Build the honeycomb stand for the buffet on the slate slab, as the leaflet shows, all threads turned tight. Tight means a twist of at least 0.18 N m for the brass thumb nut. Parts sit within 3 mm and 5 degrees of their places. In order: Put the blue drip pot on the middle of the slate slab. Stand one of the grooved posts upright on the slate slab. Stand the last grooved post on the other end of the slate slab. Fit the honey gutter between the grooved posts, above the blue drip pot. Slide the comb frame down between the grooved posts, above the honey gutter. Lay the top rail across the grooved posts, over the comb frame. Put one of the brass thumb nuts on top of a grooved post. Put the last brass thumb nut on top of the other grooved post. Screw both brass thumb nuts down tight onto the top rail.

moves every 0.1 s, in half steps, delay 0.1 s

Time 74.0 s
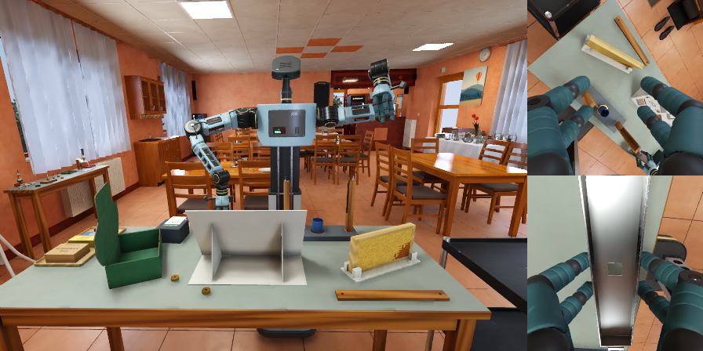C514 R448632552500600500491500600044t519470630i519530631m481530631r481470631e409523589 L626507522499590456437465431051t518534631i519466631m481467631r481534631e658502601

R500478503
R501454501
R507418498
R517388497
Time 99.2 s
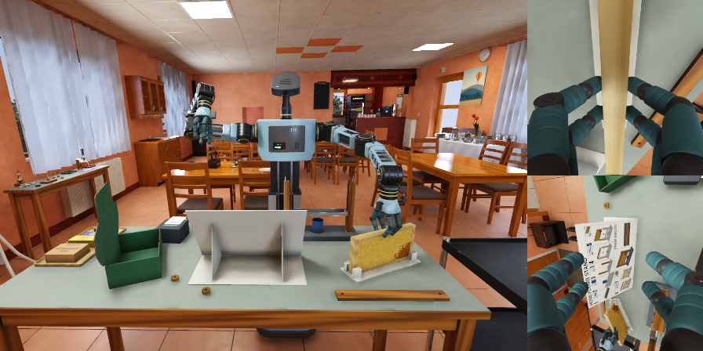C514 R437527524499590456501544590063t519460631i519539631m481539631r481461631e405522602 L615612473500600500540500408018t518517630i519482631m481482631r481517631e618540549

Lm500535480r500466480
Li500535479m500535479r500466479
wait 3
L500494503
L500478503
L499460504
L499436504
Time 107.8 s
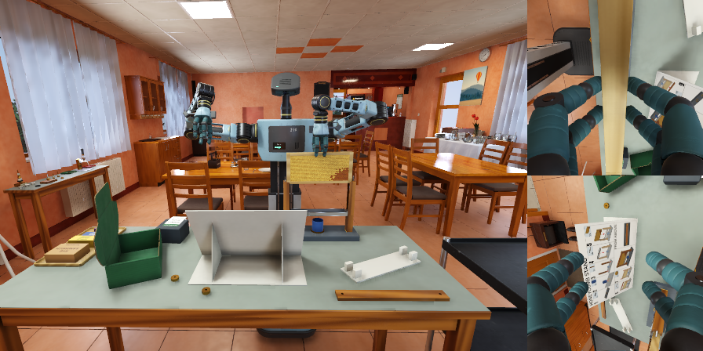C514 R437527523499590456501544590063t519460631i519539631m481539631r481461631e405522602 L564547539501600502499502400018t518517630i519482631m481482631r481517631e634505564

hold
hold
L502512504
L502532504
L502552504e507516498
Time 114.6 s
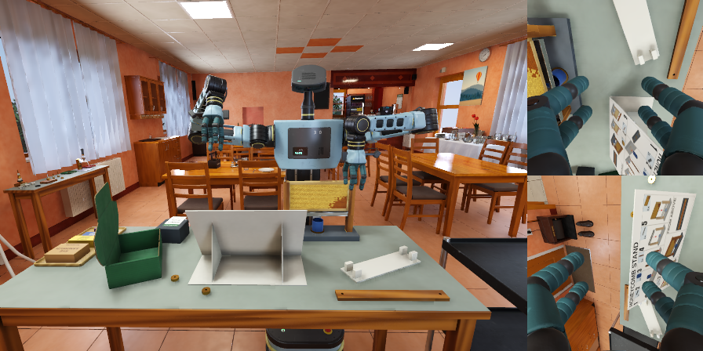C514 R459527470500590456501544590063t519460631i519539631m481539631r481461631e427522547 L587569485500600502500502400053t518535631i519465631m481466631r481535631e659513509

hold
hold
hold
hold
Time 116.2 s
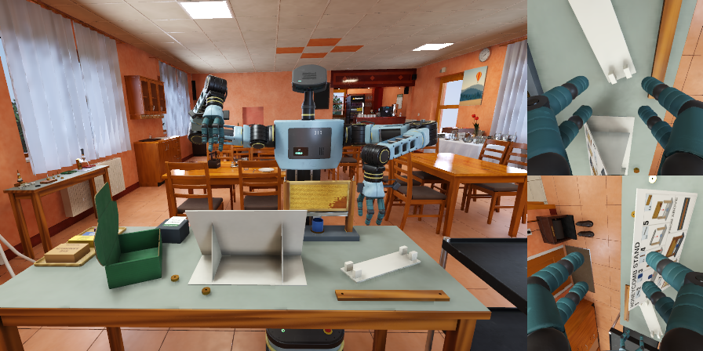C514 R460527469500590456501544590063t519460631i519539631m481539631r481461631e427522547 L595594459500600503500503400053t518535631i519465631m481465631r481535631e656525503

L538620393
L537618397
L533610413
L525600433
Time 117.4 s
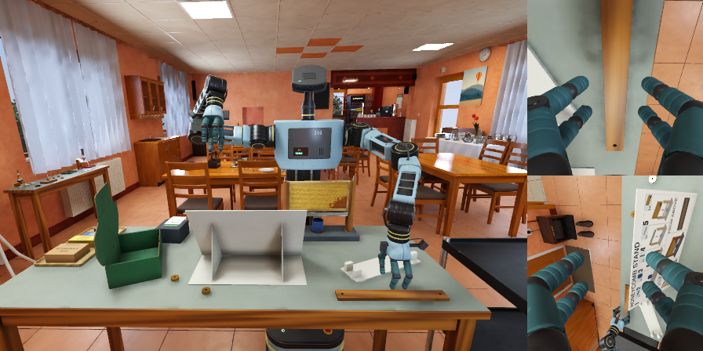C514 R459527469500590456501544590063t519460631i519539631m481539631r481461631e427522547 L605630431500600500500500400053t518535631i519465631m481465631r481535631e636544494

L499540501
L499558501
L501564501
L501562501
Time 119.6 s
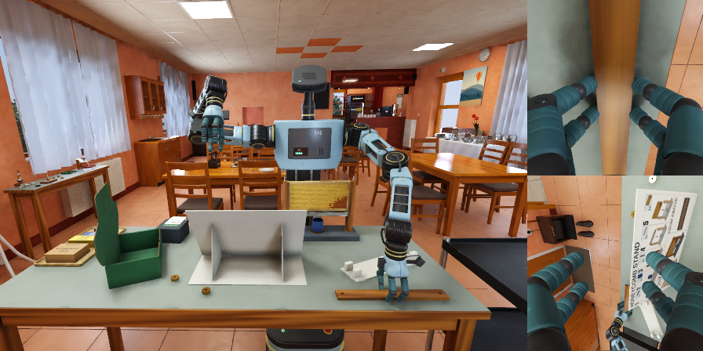C514 R459527469500590456501544590063t519460631i519539631m481539631r481461631e427522547 L604644430500600499499499400031t518523630i519475631m481475631r481523630e628553495

L503428503
L503404503
L503382503
L501362501
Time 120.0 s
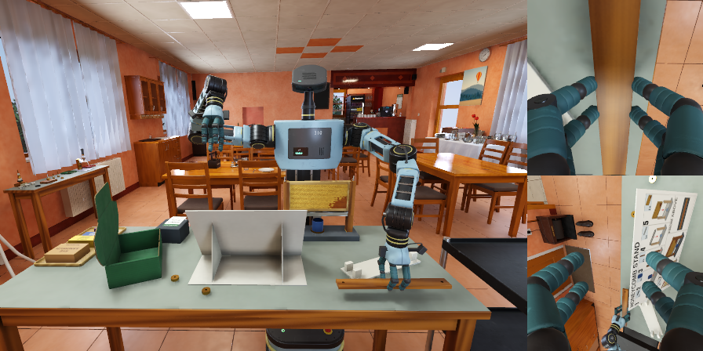C514 R459527469500590456501544590063t519460631i519539631m481539631r481461631e427522547 L604632430500600499499499400031t518523630i519475631m481475631r481523630e635547494

L500352503
L500346503
L500344503e523426505
L503346503e514428505
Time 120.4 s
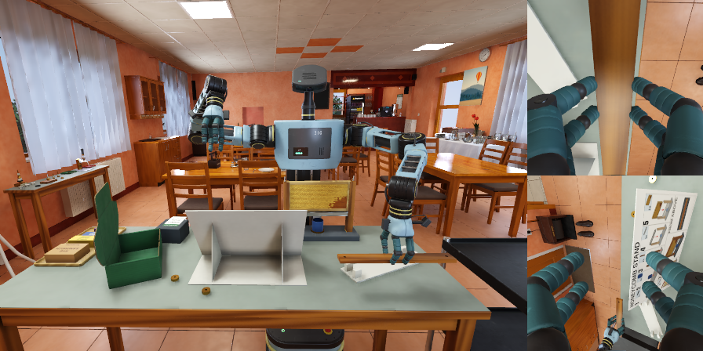C514 R459527469500590456501544590063t519460631i519539631m481539631r481461631e427522547 L604608430500600499500499400031t518523630i519475631m481476631r481523630e642535495

L503350503e506432503
L500364503
L500382503
L500410503
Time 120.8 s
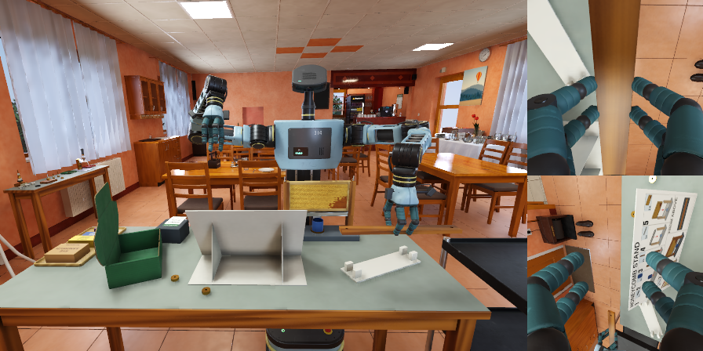C514 R459527469500590456501544590063t519460631i519539631m481539631r481461631e427522547 L604585431500600499499499400031t518523630i519475631m481475631r481523630e645524496

L503436503
L501462501
hold
hold
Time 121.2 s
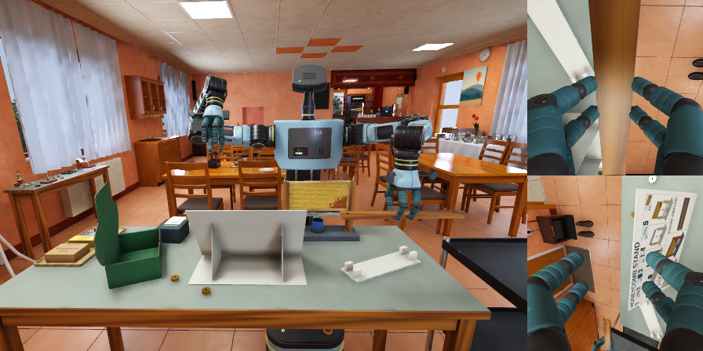C514 R459527469500590456501544590063t519460631i519539631m481539631r481461631e427522547 L604575430500600499500499400031t518523630i519475631m481476631r481523630e645519497

hold
L502498504
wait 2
B498499500
B491495500
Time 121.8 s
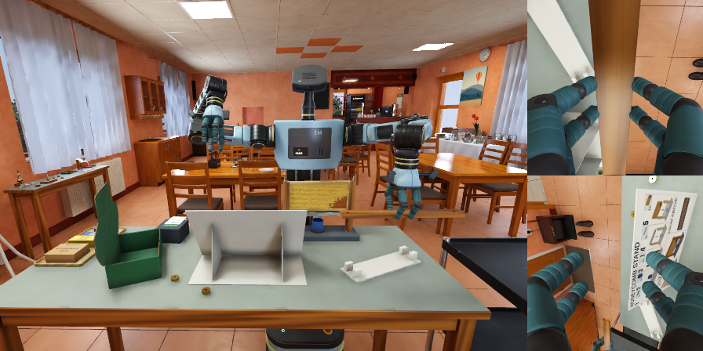C514 R459527469500590456501544590063t519460631i519539631m481539631r481461631e427522547 L604574431500600499499499400031t518523630i519475631m481476631r481523630e644519497

B482489500
B473484499
B464479499
B457475499
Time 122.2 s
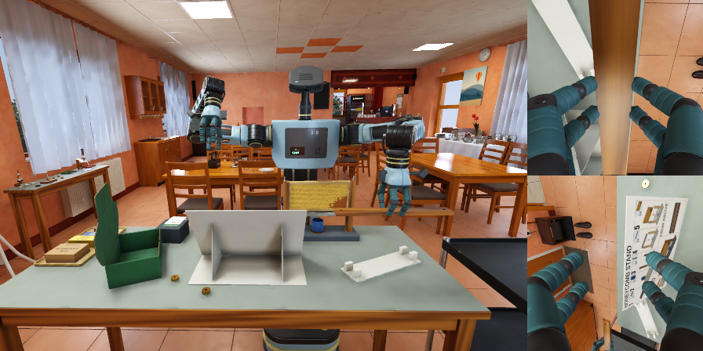C514 R455527478499590456501544590063t519460631i519539631m481539631r481461631e423522555 L600575439500600500499500400031t518523630i519475631m481476631r481523630e641518504

B451472499
B447469498
B444467498
B443467498
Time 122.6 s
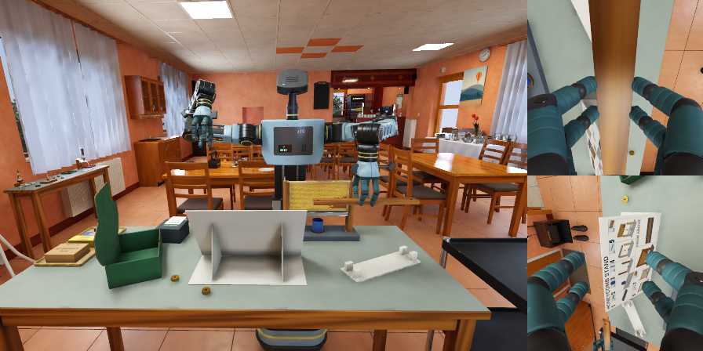C514 R441527501499590456501544590063t519460631i519539631m481539631r481461631e411522576 L586574461500600500499499400031t518523630i519475631m481476631r481523630e628519524

B444467499
B446468499
B449470499
B454474498
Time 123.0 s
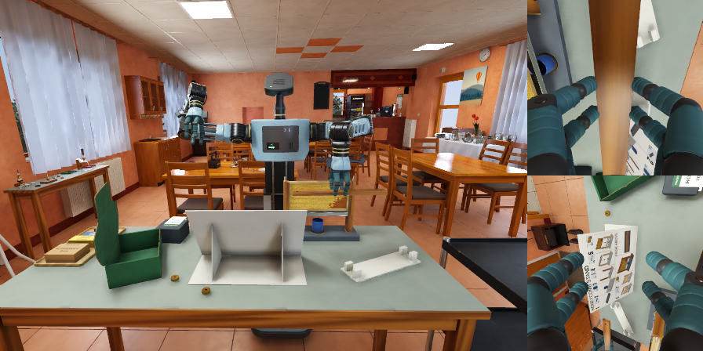C514 R426527526499590456502544590063t519460631i519539631m481539631r481461631e397522601 L571574486500600499498499400031t518523630i519475631m481476631r481523630e613519549

B461478499
B469482499
B478486499
B487492499
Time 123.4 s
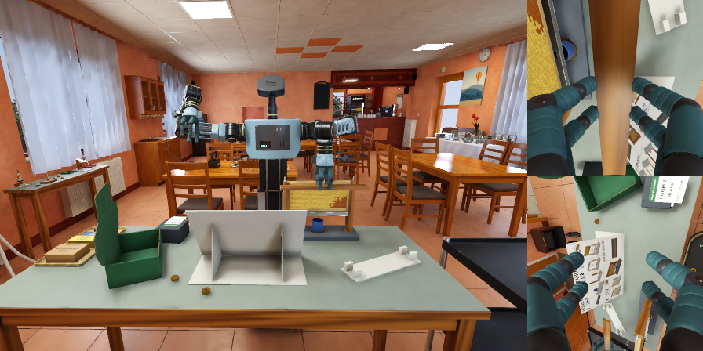C514 R417527543499590456502544590063t519460631i519539631m481539631r481461631e387521619 L561574502500600499498499400031t518523630i519475631m481476631r481523630e603519566

hold
hold
hold
hold
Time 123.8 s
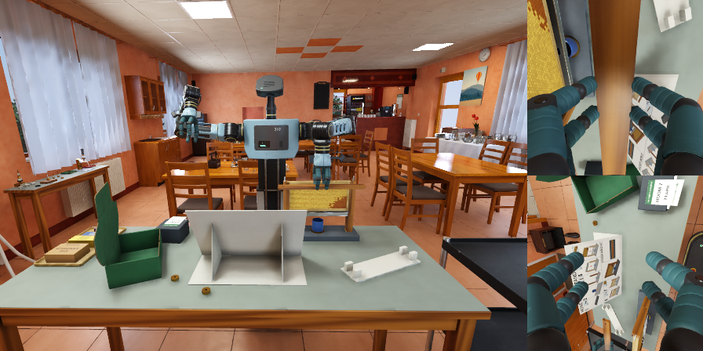C514 R416527544499590456502544590063t519460631i519539631m481539631r481461631e385521622 L560575503500600500498500400031t518523630i519475631m481476631r481523630e601519569

hold
hold
hold
hold
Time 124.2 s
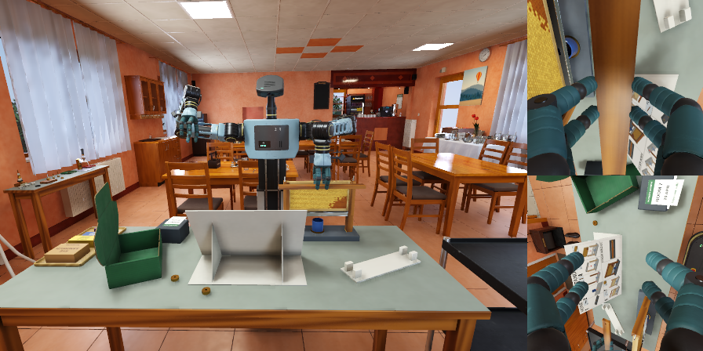C514 R415527545499590456502544590063t519460631i519539631m481539631r481461631e385522623 L560574504500600499498499400031t518523630i519475631m481476631r481523630e601519569

Lt500478491m500537481r500466484
hold
hold
hold
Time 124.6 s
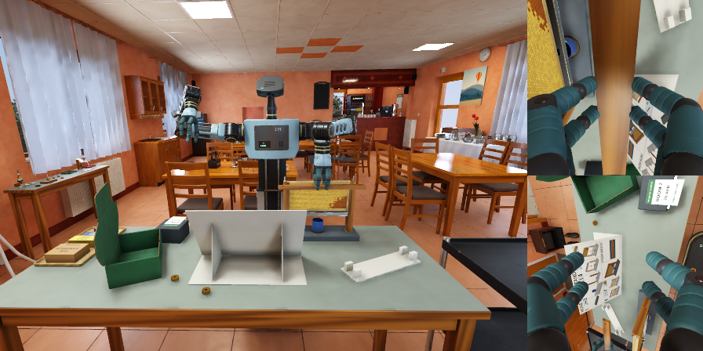C514 R416527544499590456502544590063t519460631i519539631m481539631r481461631e385522623 L560574503500600500498500400031t518523630i519475631m481476631r481523630e601519569

L503490523
L507482542
L511468576
L514456604
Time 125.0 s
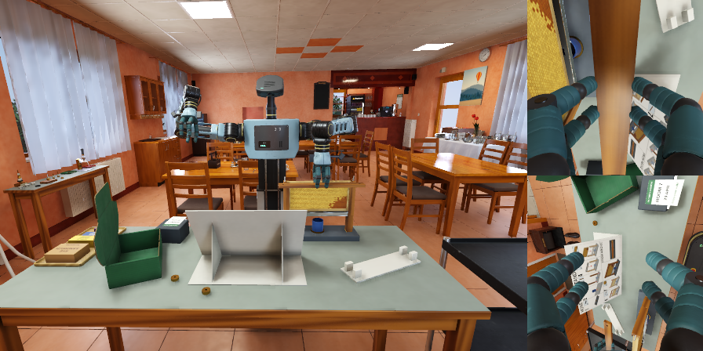C514 R415527544499590456502544590063t519460631i519539631m481539631r481461631e385522623 L560573507500600499498499400031t518523630i519475631m481476631r481523630e603518570

L518448627501500501500
L518448633
L517468621
L514492601
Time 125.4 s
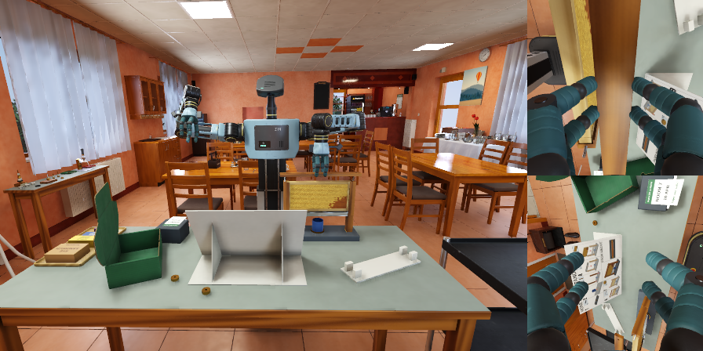C514 R416527544499590456502544590063t519460631i519539631m481539631r481461631e385522623 L563565526499600499498499400031t518523630i519475631m481476631r481523630e616515580

L509512572504498501500
L506522549
L504518528
L502510516
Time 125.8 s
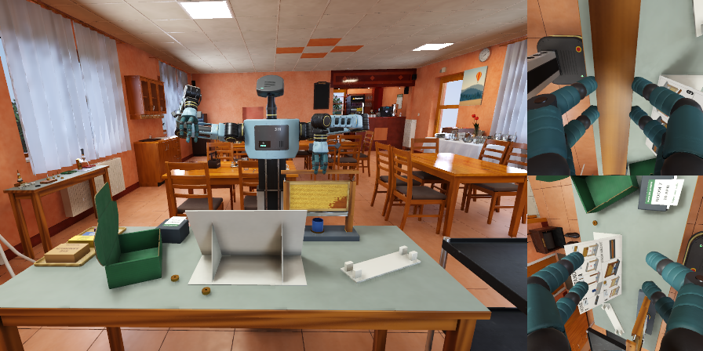C514 R416527544499590456502544590063t519460631i519539631m481539631r481461631e385522623 L564567538499600500499500400031t518523630i519475631m481476631r481523630e623517587

hold
hold
hold
hold
L501500501
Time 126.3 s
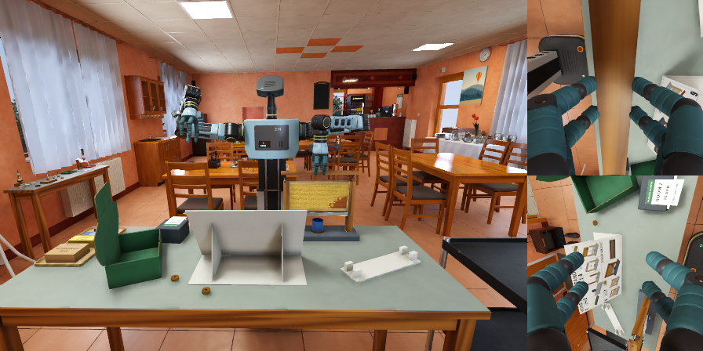C514 R416527544499590456502544590063t519460631i519539631m481539631r481461631e385522623 L564568539499600501499501400031t518523630i519475631m481476631r481523630e624517588

L503504500499502499500
L503508500
L501512501
L500512503
L500512503
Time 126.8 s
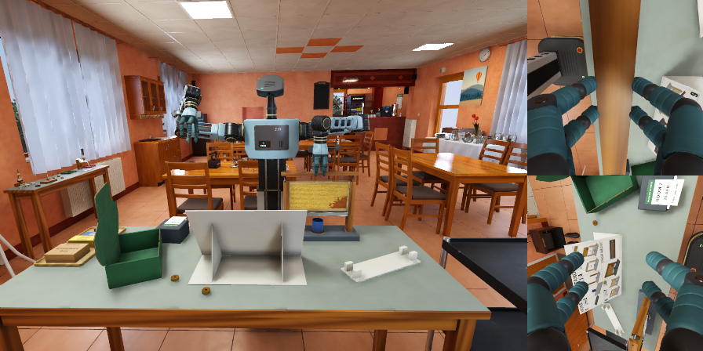C514 R416527544499590456502544590063t519460631i519539631m481539631r481461631e385522623 L564569539500600500498500400031t518523630i519475631m481476631r481523630e623518588

L501512501
L501512501
L501512501
L500512503
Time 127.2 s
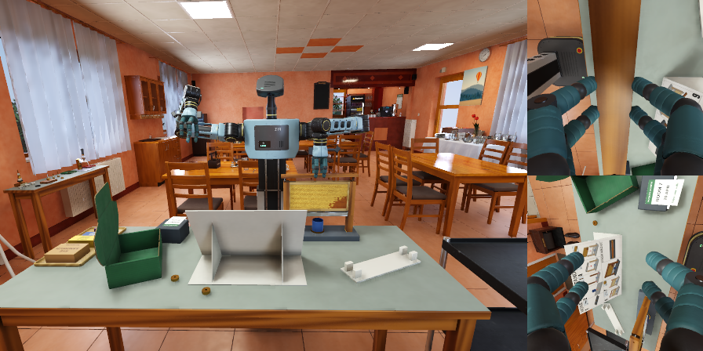C514 R416527544499590456502544590063t519460631i519539631m481539631r481461631e385522623 L564571539500600500498500400031t518523630i519475631m481476631r481523631e623518588

L500514503e499498499
L501514501
L501514501
L503514503
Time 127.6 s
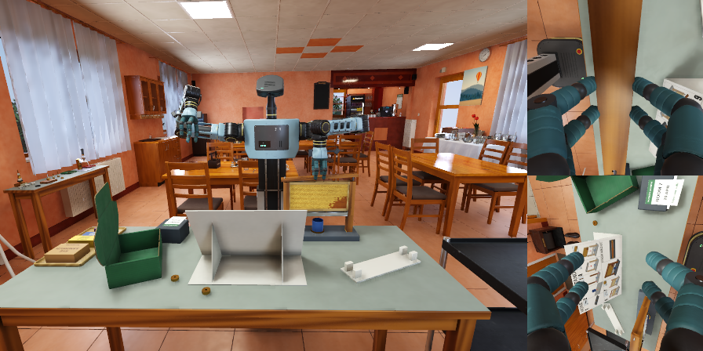C514 R416527544499590456502544590063t519460631i519539631m481539631r481461631e385522623 L564573539501600500498500400031t518523630i519476630m481476631r481523631e623518587

L502512504
L500510503
L500508503
hold
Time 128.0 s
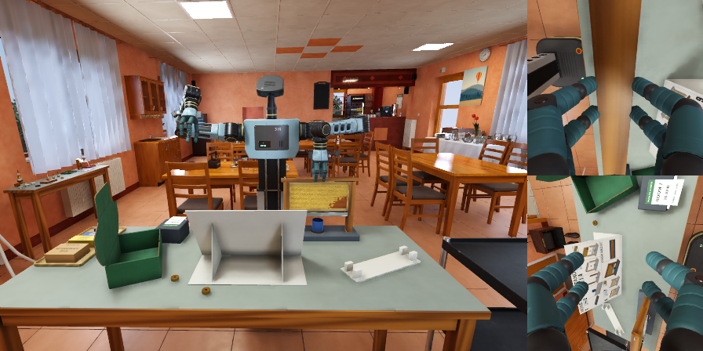C514 R416527544499590456502544590063t519460631i519539631m481539631r481461631e385522623 L564576539500600500498500400031t518523630i519476630m481476631r481523631e624519588

hold
Lt500483494i500528488m500529487r500473489
Lt500494498i500510497m500510497r500491497
Lt500501500i500499500m500499500r500501500
Lt500503500i500497500m500497500r500503500
Lt500504500i500495500m500495500r500505500
Lt500508500i500492500m500492500r500509500
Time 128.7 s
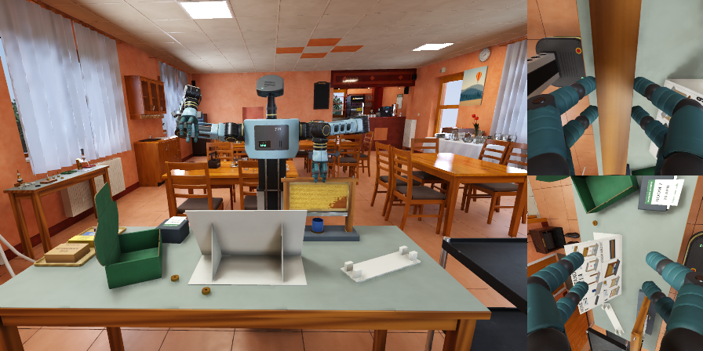C514 R416527544499590456502544590063t519460631i519539631m481539631r481461631e385522623 L564576539500600500498500400036t518526630i519474630m481474631r481526631e624519588

Lt500507501
Li500496500m500496500r500505500
Li500499501
hold
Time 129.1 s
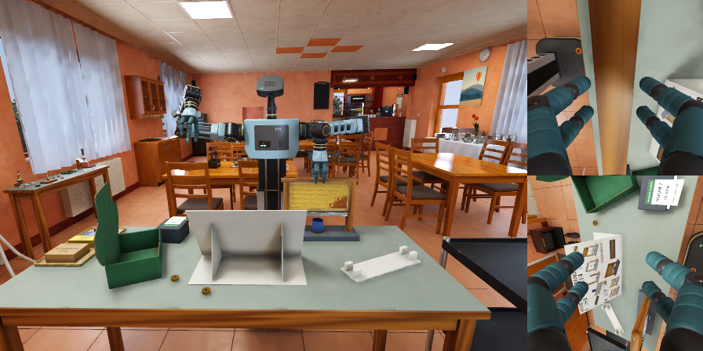C514 R416527544499590456502544590063t519460631i519539631m481539631r481461631e385522623 L564577539500600500498500400050t518533631i519467630m481467631r481534631e624519587

L501496501
L501484501
L501470501
L502452504
L502442504t500496500i500503499m500503500r500496500
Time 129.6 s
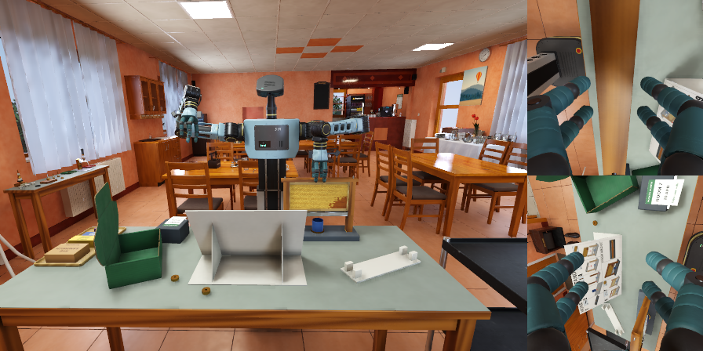C514 R416527544499590456502544590063t519460631i519539631m481539631r481461631e385522623 L564575538500600500498500400051t518534631i519467631m481467631r481534631e624519588

L500444503t500495499i500508498m500508499r500492499
L501454501t500497500i500503500m500503500r500497500
L501472501t500494499i500510499m500509499r500491499
Lt500500501i500498501m500498501r500501501
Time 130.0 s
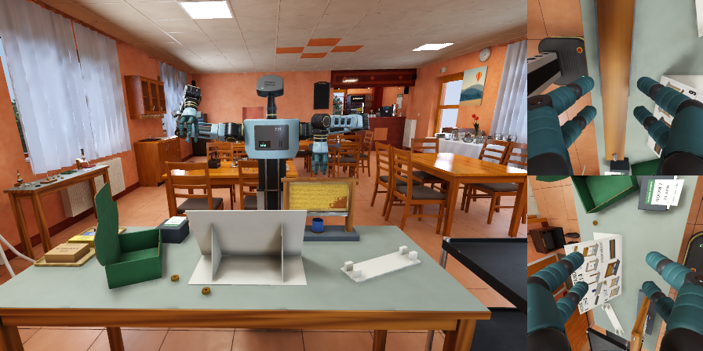C514 R416527544499590456502544590063t519460631i519539631m481539631r481461631e385522623 L564566539500600500498500400042t518530630i519472630m481471630r481529630e623516588

Lm500498501
hold
Li500498500
hold
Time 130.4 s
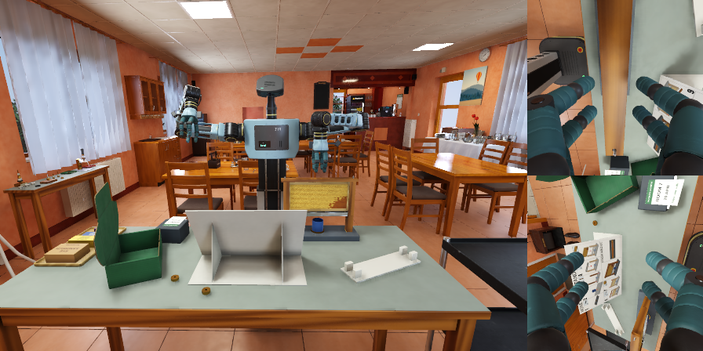C514 R416527544499590456502544590063t519460631i519539631m481539631r481461631e385522623 L564564538500600500498500400043t518529631i519470631m481471631r481529631e623516588

L500498503 B501498500
B503494500
B506487500
B509480500
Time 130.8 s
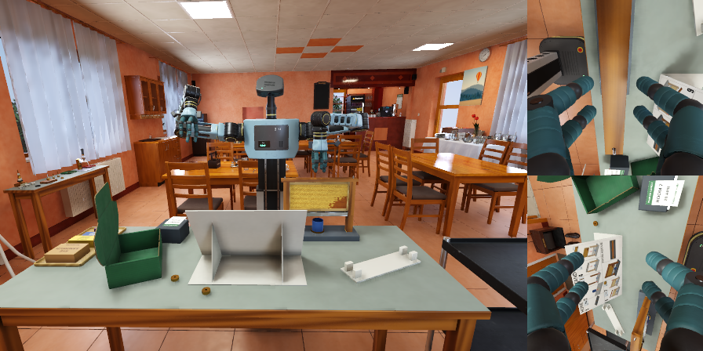C514 R415527544499590456502544590063t519460631i519539631m481539631r481461631e384522622 L563564538499600500498500400043t518529631i519470631m481470631r481529631e622516587

B513473500
B516467501
B518461501
B521455501
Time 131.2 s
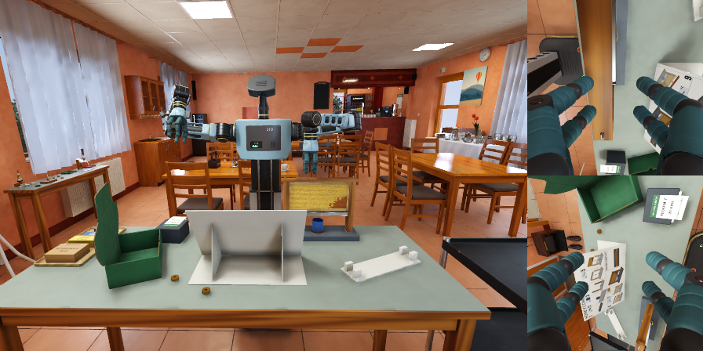C514 R402527537499590456502544590063t519460631i519539631m481539631r481461631e372522617 L550564532499600500498500400043t518529631i519470631m481470631r481529631e611516582

B523450500
B525447500
B527443501
B528440501
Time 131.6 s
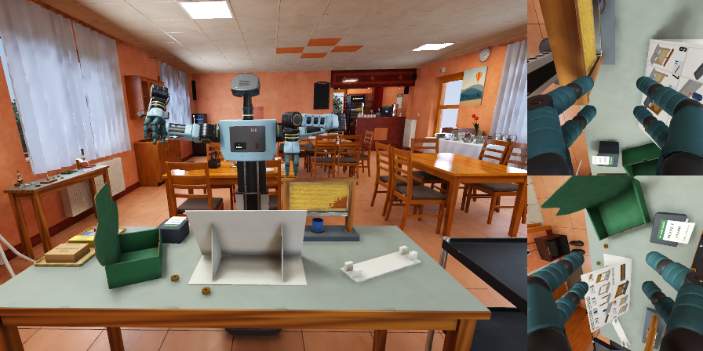C514 R376527526499590456502544590063t519460631i519539631m481539631r481461631e345521604 L525564521500600500498500400043t518529631i519470631m481470631r481529631e583516570

B529438501
B530437501
B530436501
B530436500
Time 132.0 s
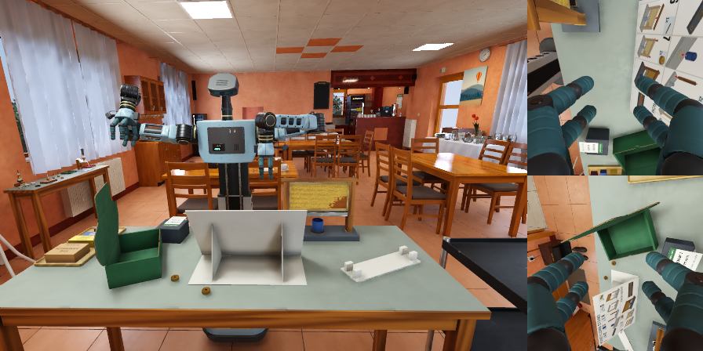C514 R352527514499590456502544590063t519460631i519539631m481539631r481461631e324522594 L500564510500600500499500400043t518529631i519470631m481470631r481529631e562516561

B530436500
B529438501
B528441501
B526444501
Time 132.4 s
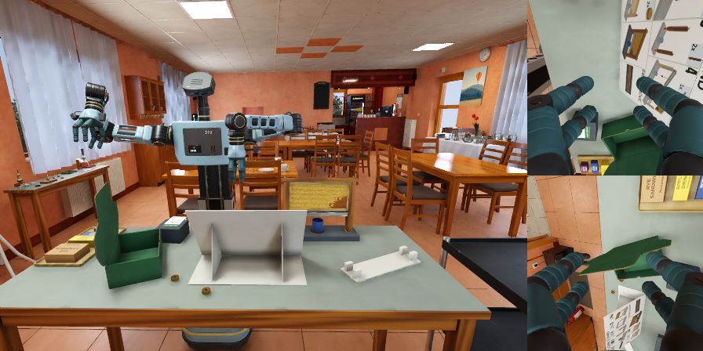C514 R324527501500590456502544590063t519460631i519539631m481539631r481461631e296522581 L473564497500600500499500400043t518529631i519470631m481470631r481529631e534516548

B524447501
B522452501
B521457500
B518462500
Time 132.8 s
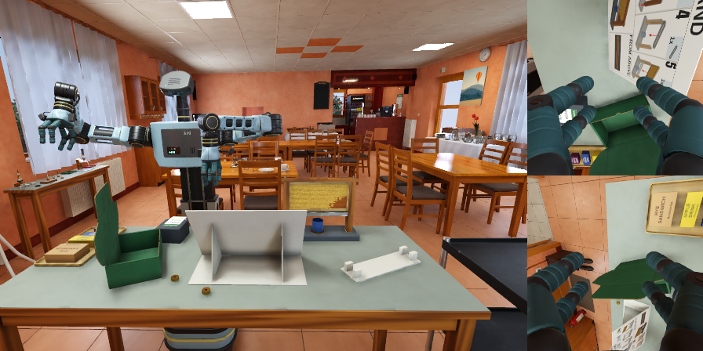C514 R299527490500590456501544590063t519460631i519539631m481539631r481461631e268522568 L448564486500600500499500400043t518529631i519470631m481470631r481529631e507516536

B515468500
B512475500
B509482500
B505488501
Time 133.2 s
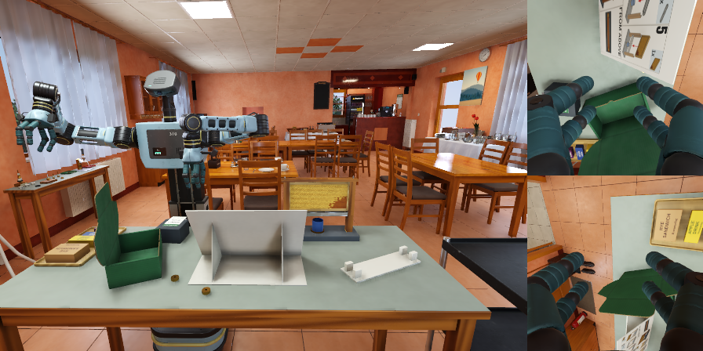C514 R288527485500590456501544590063t519460631i519539631m481539631r481461631e258521563 L437564480500600500499500400043t518529631i519470631m481470631r481529631e497516531

hold
hold
L504500504
hold
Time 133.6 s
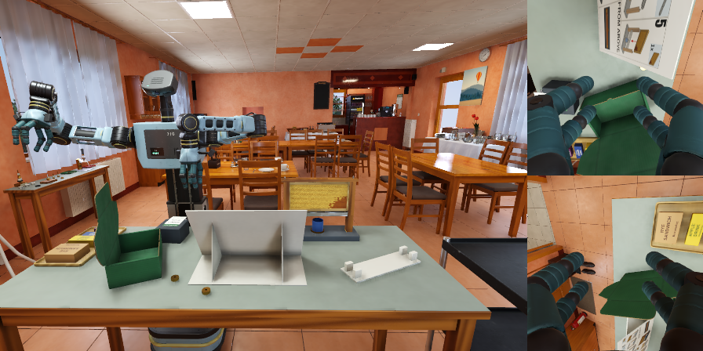C514 R287527484499590456501544590063t519460631i519539631m481539631r481461631e255521562 L436564480500600500499500400043t518529631i519470631m481470631r481529631e494516530

hold
hold
hold
hold
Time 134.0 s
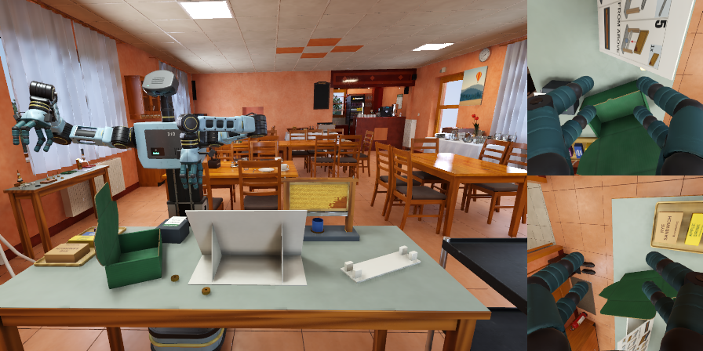C514 R287527484500590456501544590063t519460631i519539631m481539631r481461631e255522562 L436564480500600500499500400043t518529631i519470631m481470631r481529631e494516530

hold
hold
hold
hold
L490504490500508500500
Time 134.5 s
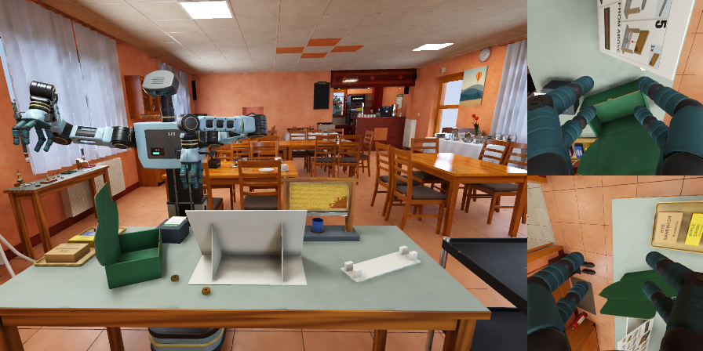C514 R287527484499590456501544590063t519460631i519539631m481539631r481461631e255522562 L436564480500600500499500400043t518529631i519470631m481470631r481529631e494516530

L478512474500516500500
L460526452500528500500
L444542434500538500500
L431560418499546501500
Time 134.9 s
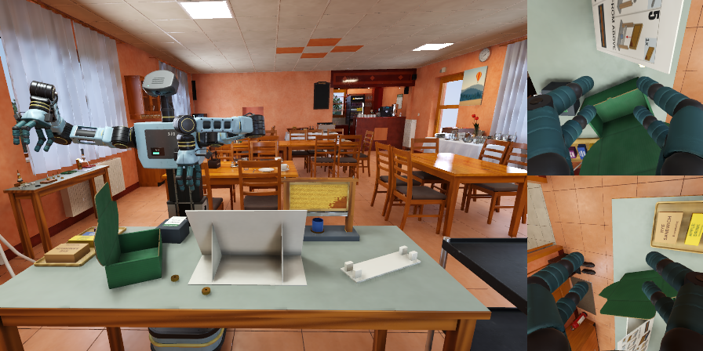C514 R287527484499590456501544590063t519460631i519539631m481539631r481461631e255522562 L433566476500600501492501400043t518529631i519470631m481470631r481529631e491516526

L425574410497550500500
L425586413497550500500
L433598420497546500500
L447614439497536500500
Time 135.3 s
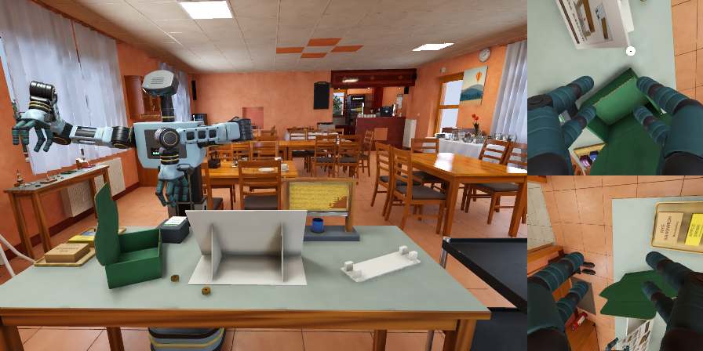C514 R287527484499590456501544590063t519460631i519539631m481539631r481461631e255522562 L421577462500600501466501406043t518530631i519470631m481470631r481529631e477520514

L465630459496526502500
L481642479
L494650492
L500650500
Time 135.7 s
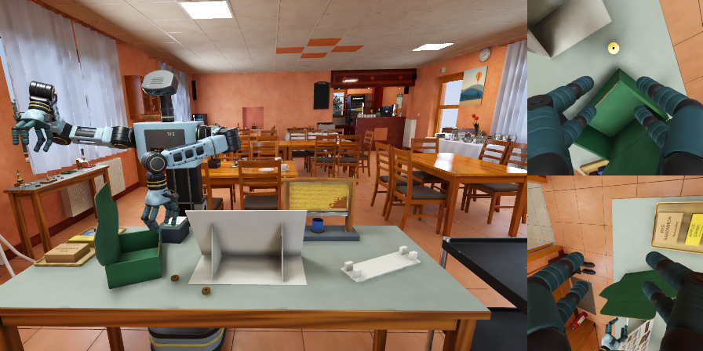C514 R287527484500590456501544590063t519460631i519539631m481539631r481461631e255522562 L414597453500600501450501413043t518530631i519470631m481470631r481530631e466529508

L503646503e469564495
L503630503
L502610504
L502582504
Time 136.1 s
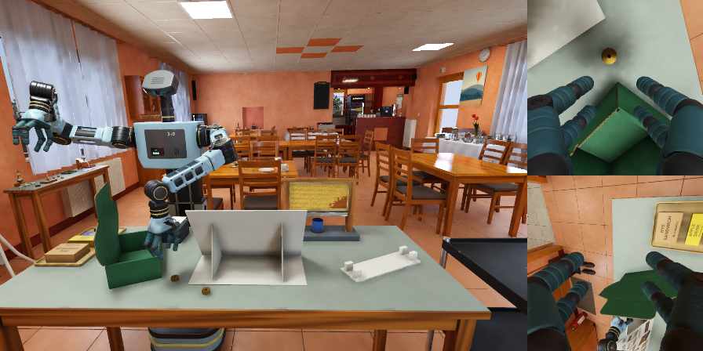C514 R287527484500590456501544590063t519460631i519539631m481539631r481461631e255521562 L414623453500600501450501414043t518530631i519470631m481470631r481530631e460542507

L503558503
L503534503
hold
hold
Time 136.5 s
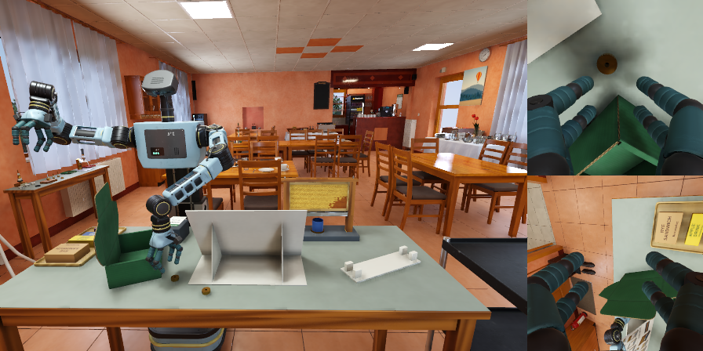C514 R287527484500590456501544590063t519460631i519539631m481539631r481461631e255521562 L414633453500600500450500414043t518530631i519470631m481470631r481530631e458546507

hold
hold
L510512510
L517526514500502500500
L517544514
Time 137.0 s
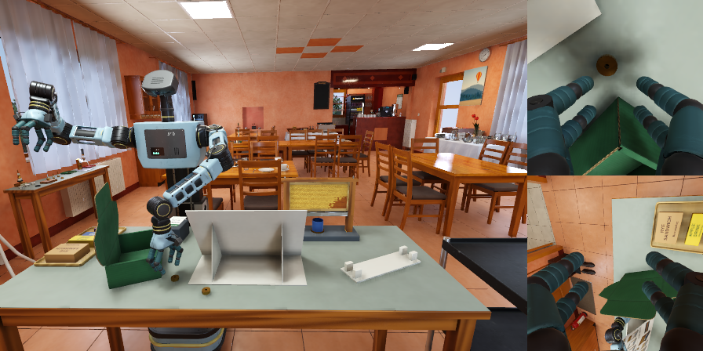C514 R287527484500590456501544590063t519460631i519539631m481539631r481461631e255521562 L414633453500600500450500414043t518530631i519470631m481470631r481530631e458546507

L513554510
L507554507
L504546504
L502530504
